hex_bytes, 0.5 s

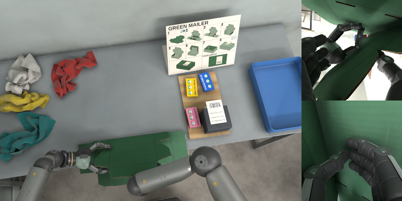R -57 1283 163, -12 75 65, 13 66 -74, 0, tips 0 -12 144, 23 0 145, 0 2 144, -23 0 145. L -185 1220 136, 92 38 7, -10 4 99, 78, tips 0 47 145, 23 -48 147, 0 -48 147, -23 -48 147. Base. Camera 1302, 0 95 32, 100 0 0

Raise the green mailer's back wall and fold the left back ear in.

800800800800800800FFF80094F72B80074F7A48007427A18007527A589277281D8528809A7770800800800800800800800800800800800800800800800
